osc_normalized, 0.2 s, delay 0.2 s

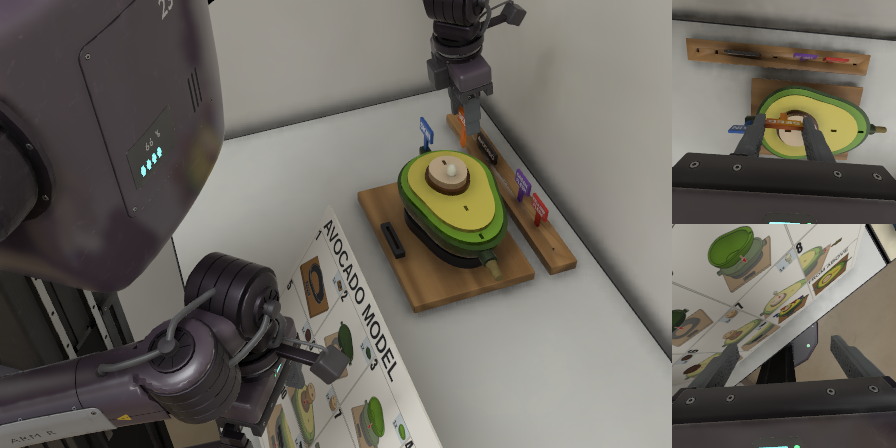R 213 -57 198, 9 0 -100, 0 -100 0, 110. L 300 513 193, 12 9 -99, 58 -81 0, 43. Base. Camera 448 -454 955, -25 66 -71, 95 31 -5

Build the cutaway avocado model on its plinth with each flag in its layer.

[0.000, 0.000, 0.000, 0.000, 0.000, 0.000, -1.00, -0.031, -0.038, -0.015, 0.000, 0.000, 0.000, 0.40, 0.000, 0.000, 0.000]
